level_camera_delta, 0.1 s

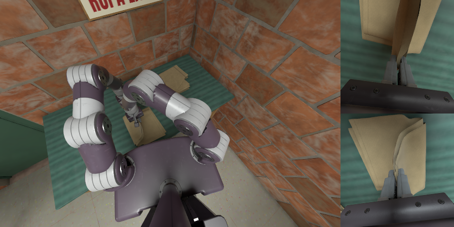R -215 717 318, -1 100 1, -85 0 -53, 8. L -297 714 441, 0 100 1, -85 1 -53, 10. Base. Camera 1653, 0 89 46, 100 0 0

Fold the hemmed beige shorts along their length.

R503500502500500500498 L502500502500500500498
